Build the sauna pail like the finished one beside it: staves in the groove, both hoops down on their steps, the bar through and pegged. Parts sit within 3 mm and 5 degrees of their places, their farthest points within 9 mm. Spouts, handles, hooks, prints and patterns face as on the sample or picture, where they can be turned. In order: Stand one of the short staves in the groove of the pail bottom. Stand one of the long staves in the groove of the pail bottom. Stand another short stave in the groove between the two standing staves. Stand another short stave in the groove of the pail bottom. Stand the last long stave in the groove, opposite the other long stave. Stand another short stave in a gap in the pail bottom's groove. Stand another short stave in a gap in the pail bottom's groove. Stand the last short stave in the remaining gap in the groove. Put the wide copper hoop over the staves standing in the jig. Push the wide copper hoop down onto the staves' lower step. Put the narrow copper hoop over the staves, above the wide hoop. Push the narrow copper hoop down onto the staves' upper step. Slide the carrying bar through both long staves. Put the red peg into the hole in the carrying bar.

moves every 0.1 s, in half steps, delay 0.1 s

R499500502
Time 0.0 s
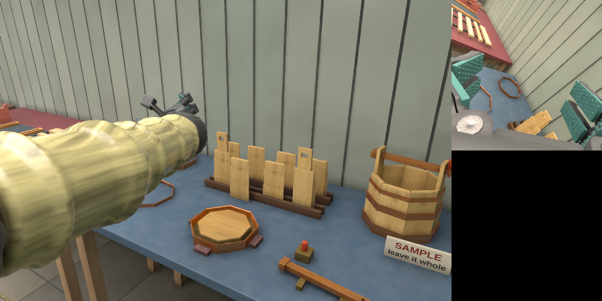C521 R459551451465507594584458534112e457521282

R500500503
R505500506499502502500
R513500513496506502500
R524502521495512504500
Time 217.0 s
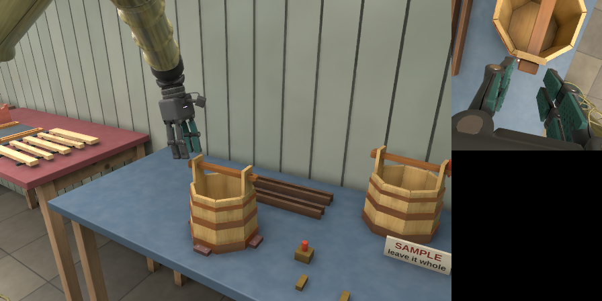C521 R471579463516598490448500415044e455468361

R523478442499468502494
R531512425500458503500
R537534410500450503500
R536548401500446503500
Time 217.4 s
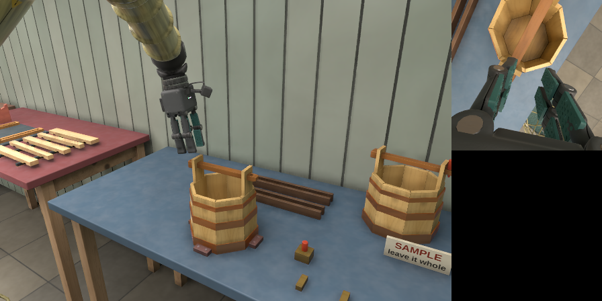C521 R476572450517598495471500404038e457472342

R538552403502444501500
R541552408500446500500
R546552414501450496500
R556548435501458488500
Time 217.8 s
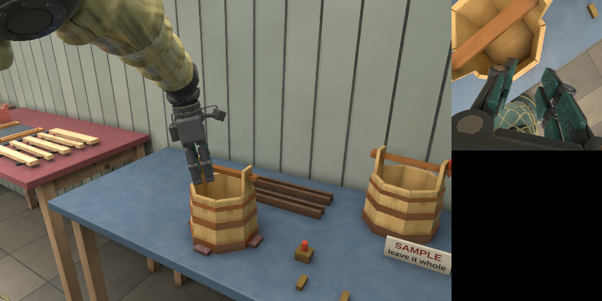C521 R485583429517599503513501401038e461488314

R564546451504464482500
R567544469506474479500
R569540483510480477500
R568532494511486476500
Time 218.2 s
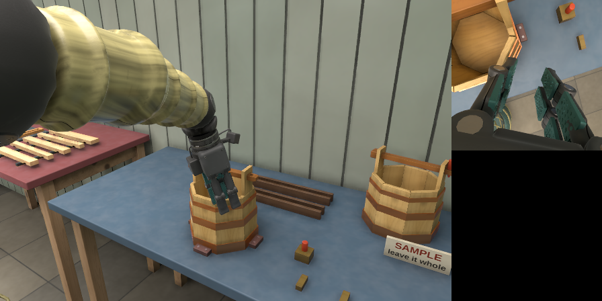C521 R499594417526596512540501408038e460502298

R567530499512490474500e504542478
R566528503512492474500e506542479
R565528505514492475500
R565528505514492475500
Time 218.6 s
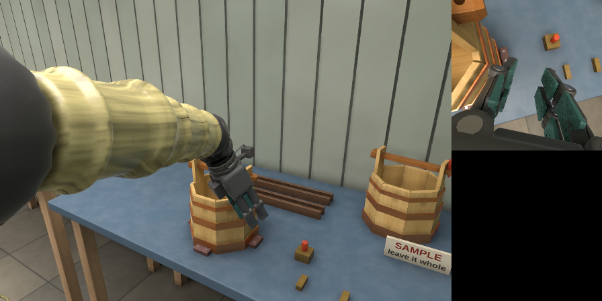C521 R514601416541589523549500413038e461512292

R566528506514492475500
R565528505516494477500
R565528505516494477500
R565526505516492477500
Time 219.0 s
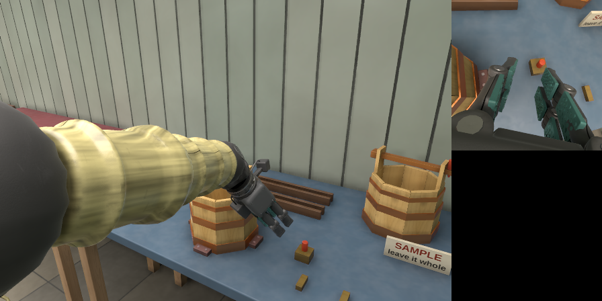C521 R526607416552579533553500416038e463520290

R559524506517492478500
R548518504514494483500
R533512503509496489500
R516504505505498494500
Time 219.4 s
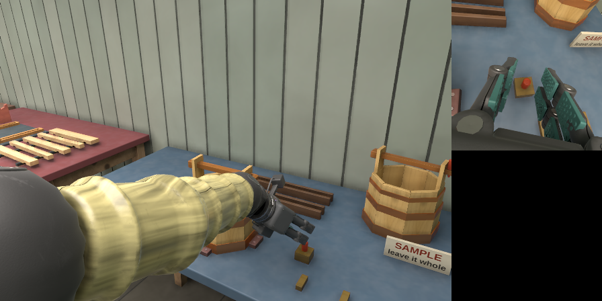C521 R541614416562565545559500419038e464529288

R502500504502500497500
R499498502
hold
hold
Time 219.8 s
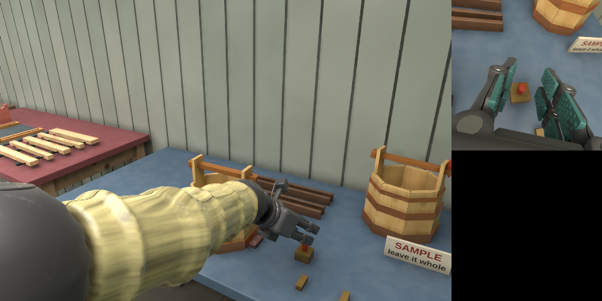C521 R543615417563562547559500420038e464531288

hold
hold
R500498503
hold
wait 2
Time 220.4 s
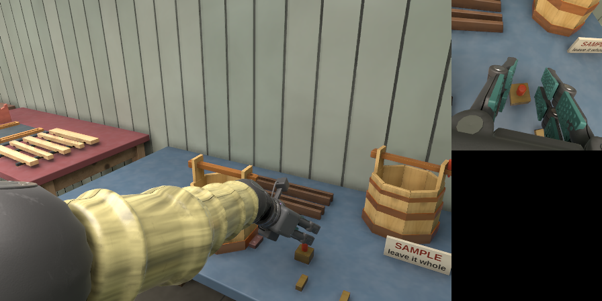C521 R543615417563562547559500420038e464531288

R505508506500500500496
R514520511500500500488
R514526511
R508524506
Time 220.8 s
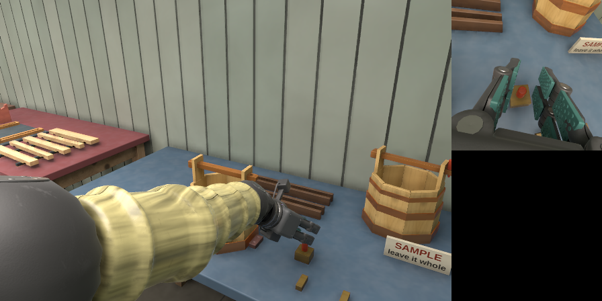C521 R544616418563562547559500420030e466531291

R503512502
R499502502
hold
hold
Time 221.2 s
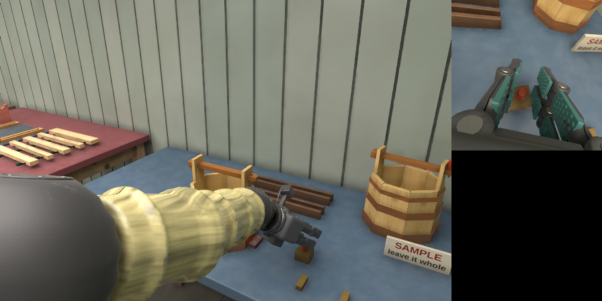C521 R546620419563562547559500419026e467532293

R500498500500500500474
hold
R500500500
R500500500
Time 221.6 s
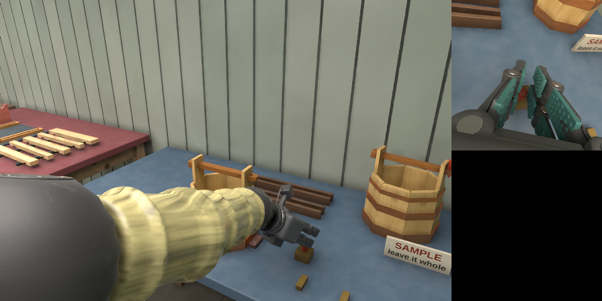C521 R546620419563562547559500420014e467532293

hold
hold
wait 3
R499484502
R500466500
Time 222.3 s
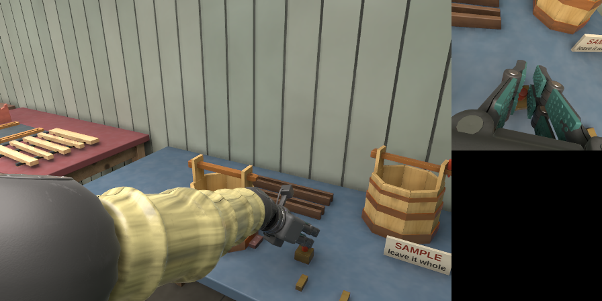C521 R546620419563562547559500420013e467532292

R500446500
R499432502
R499414502
R499398502
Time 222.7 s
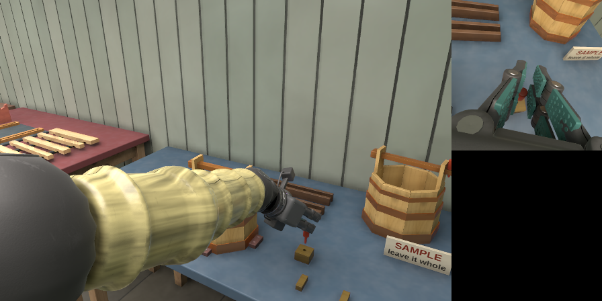C521 R546607419563562547559500420013e465527290

R498386503
R492384507500498500500
R476390517500492500500
R458400525498486499500
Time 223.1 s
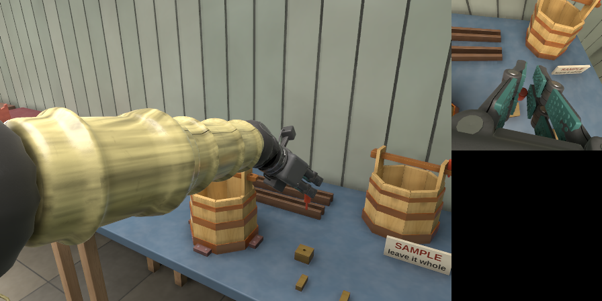C521 R545582420562562548561501421013e460518287

R435422535500480500500
R416442546500472500500e486486489
R411462550500470500500
R413476549502470501500
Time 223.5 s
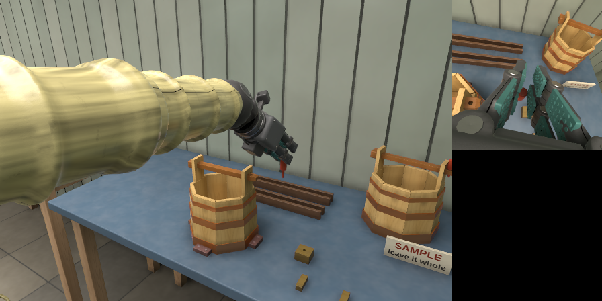C521 R532567427555562556571500430013e456511285

R428488540502476501500
R445500531500482500500
R467516520500488500500
R485524509
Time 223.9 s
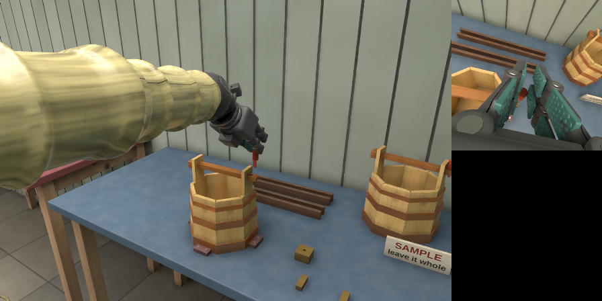C521 R515565436544562565583500444013e455509285

R495518504
R499506502500498500500
R499498502
hold
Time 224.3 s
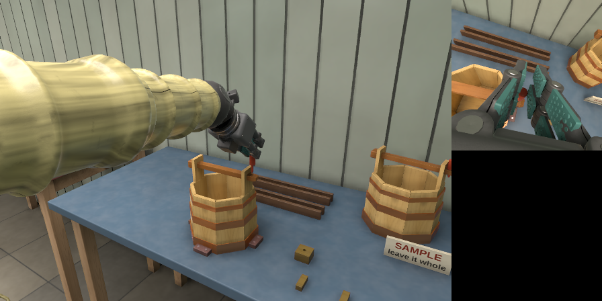C521 R515568436543562566584500446013e455510285

R499500502
R497504500
R496508502
R496508502
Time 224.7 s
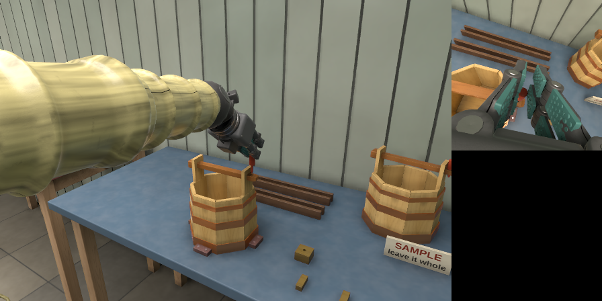C521 R514568436542562566584500446013e455510285

R497508500
R497510500
R499510502
R500512500
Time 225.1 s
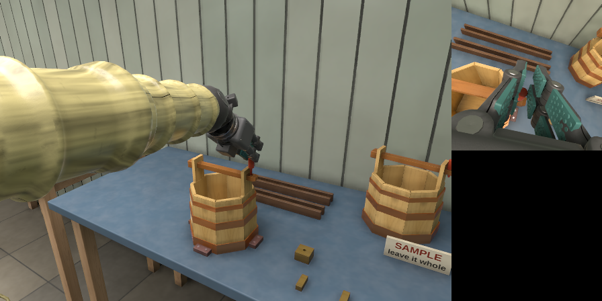C521 R514570436542561566584500446013e456511285

R500514500
R500514500
R502516501
R502520501
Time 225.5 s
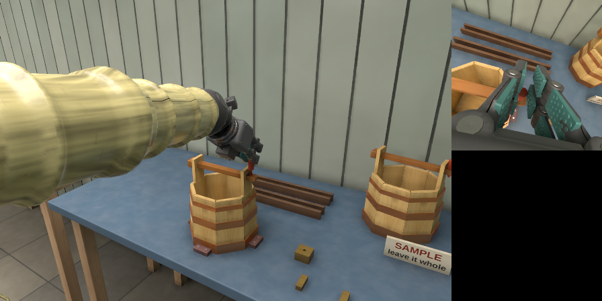C521 R514572436543561567584500446013e456511285

R502522501
R502522501
R502522501
R502522501
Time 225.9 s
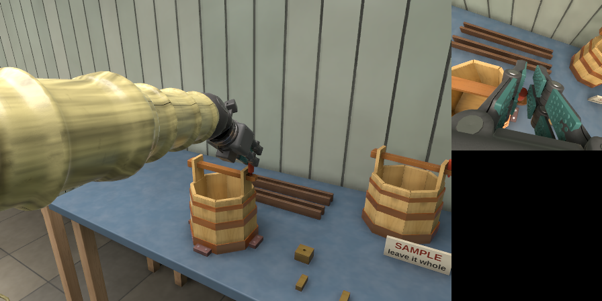C521 R514574437543561567584500446013e457512286

R502522501
hold
hold
R502512501
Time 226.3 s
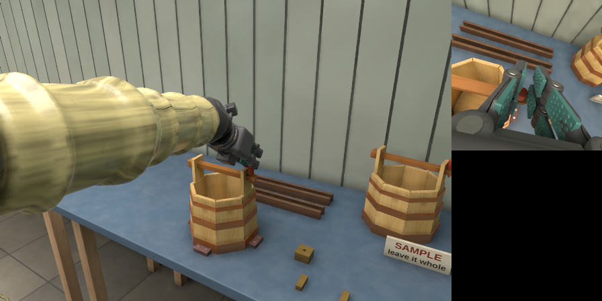C521 R514575437543561567584500446013e457513286

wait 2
R503508500
R503502500
R502498501
R500494500
hold
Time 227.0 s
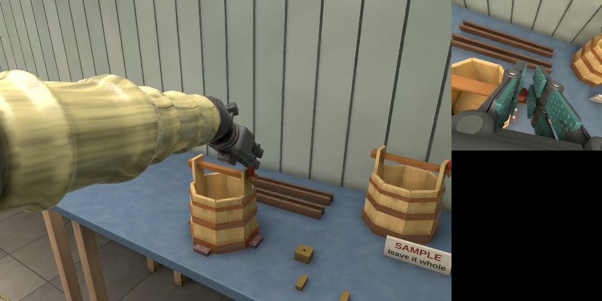C521 R514575437542562566584500446013e457512286

hold
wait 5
R498498499
hold
hold
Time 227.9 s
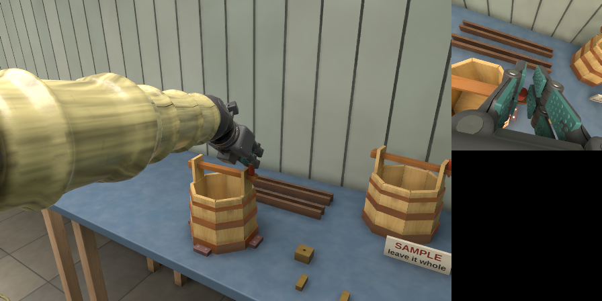C521 R514575436542562566584500446013e457512286

hold
R499502502
R499504502
hold
R497500500500500500517
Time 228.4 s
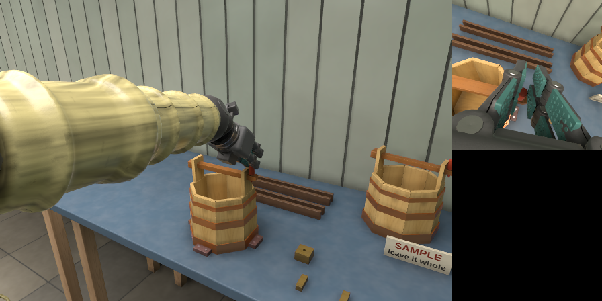C521 R514575436542562566584500446013e457512286

R497500500
hold
hold
R500496500
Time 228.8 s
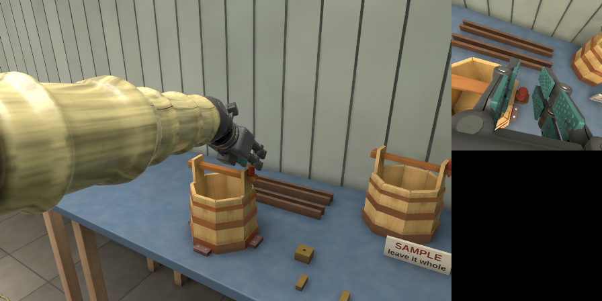C521 R514575436542562566584500446030e457512286

R500484500
R502468497
R509456482
R518450464
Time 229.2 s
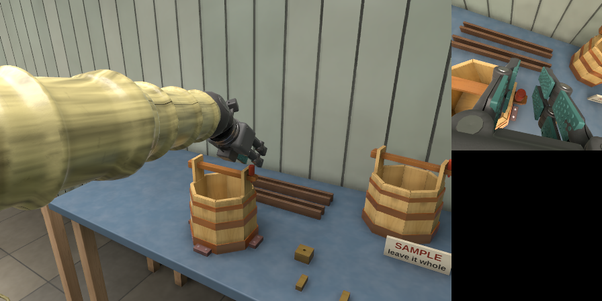C521 R514572436542562566584500446030e456511285

R529454447e477538454
R535460439e483576446
R536464437e487592449
R532468439e487576462
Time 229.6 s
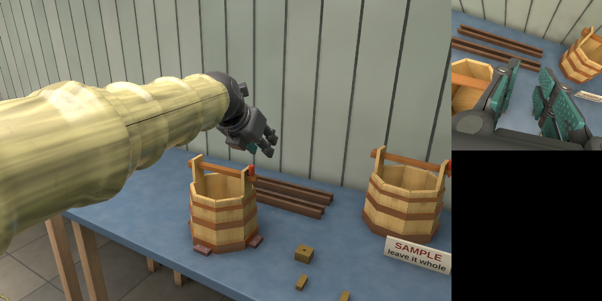C521 R520562425542562566584500446030e451521275

R524474456e488548473
R514480473e492530484
R507490488e496516492
Re500504500
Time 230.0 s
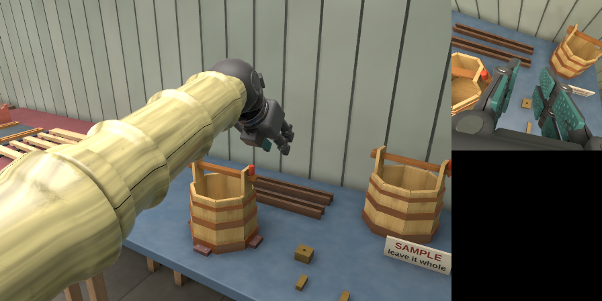C521 R526556414542562567584501446030e449533268

hold
hold
hold
hold
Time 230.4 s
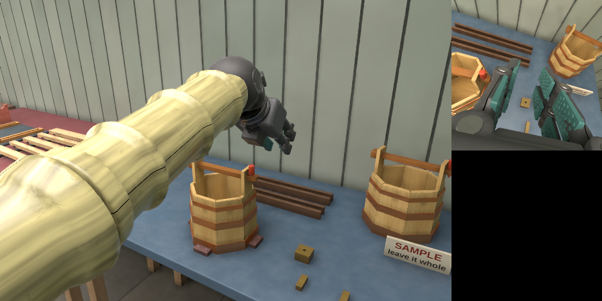C521 R526556413542562566584500446030e449534268

hold
hold
hold
hold
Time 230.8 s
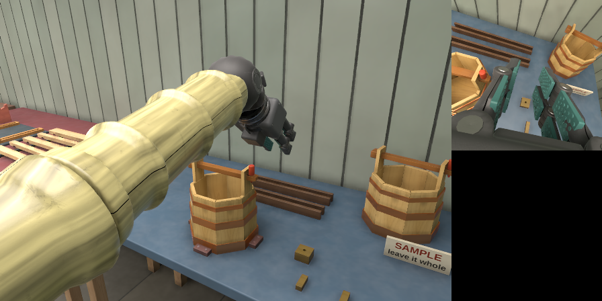C521 R526556414542562566584500446030e449533268

hold
hold
hold
hold
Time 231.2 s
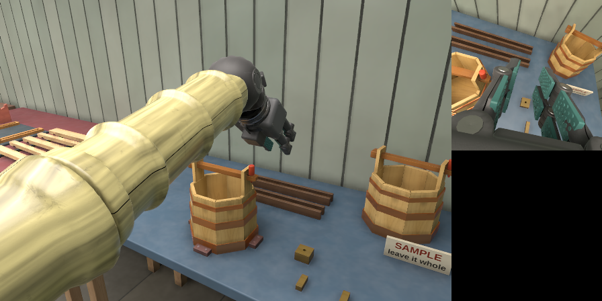C521 R526556414542562566584500446030e449533268

done
